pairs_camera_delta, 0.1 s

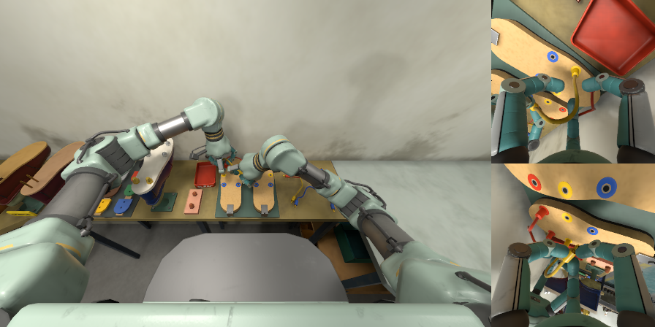R -26 39 623, -48 27 84, -43 75 -49, 11, tips 0 -16 132, 11 6 132, -10 7 132. L -87 13 650, 9 69 72, -91 -23 33, 29, tips 0 23 133, 19 -11 132, -20 -11 133. Base. Head 0 49. Camera 581, 0 -66 -75

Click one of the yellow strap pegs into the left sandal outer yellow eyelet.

R: position x=-19 y=+3 z=+19 rotation rx=+0.9 ry=-10.1 rz=+2.9 grip=-11 thumb thumb_x=+0 thumb_y=+6 thumb_z=-4 index index_x=-2 index_y=-4 index_z=-2 middle middle_x=+0 middle_y=-4 middle_z=-1 | L: position x=-7 y=-25 z=-21 rotation rx=-0.1 ry=+4.5 rz=-3.2 grip=+1 thumb thumb_x=+0 thumb_y=+0 thumb_z=+0 index index_x=+1 index_y=+0 index_z=+0 middle middle_x=+0 middle_y=+0 middle_z=+0 | base forward=+0 left=+0 turn_left=+0.0
